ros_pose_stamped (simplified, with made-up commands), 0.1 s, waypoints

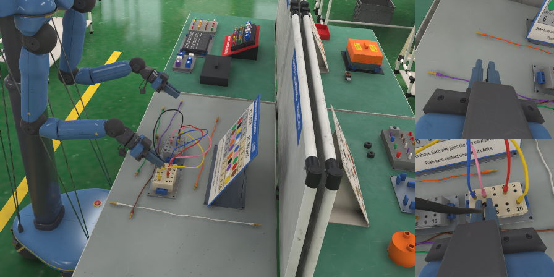R 495 -221 81, 79 0 -62, 0 -100 0, 9. L 479 249 128, 82 0 -58, 0 -100 0, 12. Base. Camera 776 -1647 1189, -6 83 -56, 99 11 6
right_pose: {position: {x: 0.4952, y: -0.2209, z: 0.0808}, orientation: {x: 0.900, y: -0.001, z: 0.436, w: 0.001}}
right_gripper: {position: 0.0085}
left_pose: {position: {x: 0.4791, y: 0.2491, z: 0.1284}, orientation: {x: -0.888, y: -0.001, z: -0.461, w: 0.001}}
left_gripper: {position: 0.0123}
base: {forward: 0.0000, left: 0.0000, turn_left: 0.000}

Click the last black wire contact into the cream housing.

right_pose: {position: {x: 0.4959, y: -0.2211, z: 0.0695}, orientation: {x: 0.907, y: -0.001, z: 0.422, w: 0.000}}
right_gripper: {position: 0.0000}
left_pose: {position: {x: 0.4810, y: 0.2485, z: 0.1283}, orientation: {x: -0.887, y: -0.001, z: -0.462, w: 0.002}}
base: {forward: -0.0004, left: 0.0001, turn_left: 0.000}
